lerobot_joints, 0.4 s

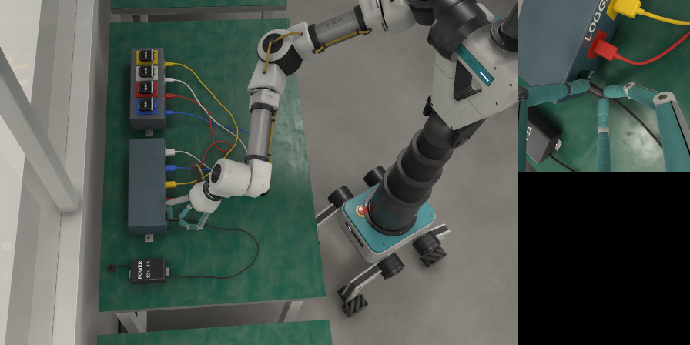R joints 59 27 -79 80 36 -79 -92, 732 -189 31, 39 -23 -89, -77 46 -45, 15, tips 0 -27 198, 6 3 200, -7 4 200. Torso joints 422. Base. Camera 941 398 1544, -28 -35 -89, -85 52 6
{"j1.pos": 59.0, "j2.pos": 27.0, "j3.pos": -79.1, "j4.pos": 80.3, "j5.pos": 35.7, "j6.pos": -79.1, "j7.pos": -91.9, "grip.pos": 9, "thumb_x.pos": 0.0, "thumb_y.pos": -27.0, "thumb_z.pos": 198.3, "index_x.pos": 6.3, "index_y.pos": 2.6, "index_z.pos": 199.6, "middle_x.pos": -7.4, "middle_y.pos": 3.7, "middle_z.pos": 200.0, "t1.pos": 422.5, "forward.pos": 0.0, "left.pos": 0.0, "turn_left.pos": 0.0}

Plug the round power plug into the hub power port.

{"j1.pos": 58.0, "j2.pos": 28.2, "j3.pos": -80.8, "j4.pos": 82.9, "j5.pos": 29.9, "j6.pos": -77.9, "j7.pos": -89.9, "grip.pos": 7, "thumb_x.pos": 0.0, "thumb_y.pos": -19.8, "thumb_z.pos": 196.6, "index_x.pos": -7.6, "index_y.pos": -4.2, "index_z.pos": 194.0, "middle_x.pos": 6.8, "middle_y.pos": -4.3, "middle_z.pos": 194.4, "t1.pos": 422.5, "forward.pos": 0.1, "left.pos": -0.2, "turn_left.pos": 0.0}
